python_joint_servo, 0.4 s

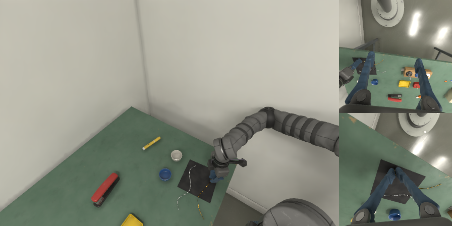R joints 53 49 -59 112 113 -124 81, 472 -249 872, 0 0 -100, -29 96 0, 3. L joints 108 25 -92 112 -107 108 -150, 415 34 1076, 0 0 -100, 39 92 0, 124. Camera 595 129 1635, 16 -70 -69, -98 -21 -1
right.servo_j([0.932, 0.859, -1.027, 1.957, 1.968, -2.170, 1.413])
right.gripper.move(0.003)
left.servo_j([1.884, 0.431, -1.603, 1.962, -1.874, 1.887, -2.620])
left.gripper.move(0.124)

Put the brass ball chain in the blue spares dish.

right.servo_j([1.018, 0.876, -1.053, 1.977, 2.066, -2.210, 1.466])
right.gripper.move(0.005)
